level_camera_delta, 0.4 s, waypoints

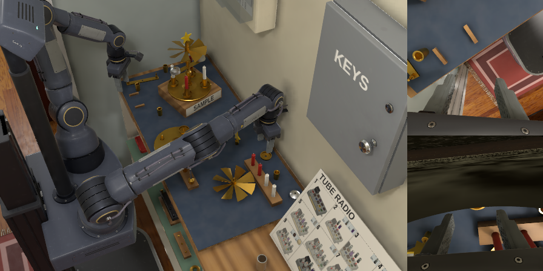R 184 1301 1182, -1 100 0, 39 0 -92, 55. L -350 1250 1465, 0 100 0, -28 0 -96, 51. Base. Camera 1386, -2 73 69, 100 3 0

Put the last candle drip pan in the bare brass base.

R508561501500499499500 L500500500
